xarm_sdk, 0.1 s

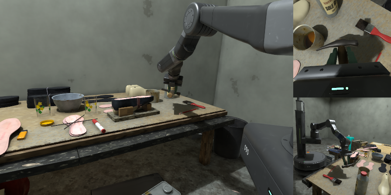R 411 -797 100, 6 -53 -85, -100 3 -8, 28. Camera 289 277 319, 26 -94 -24, -96 -27 3
arm.set_servo_cartesian([411.0, -797.3, 100.4, -174.4, -31.8, -94.4])
arm.set_gripper_position(219)

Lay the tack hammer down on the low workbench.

arm.set_servo_cartesian([404.1, -807.6, 58.5, -181.7, -36.1, -92.8])
arm.set_gripper_position(0)
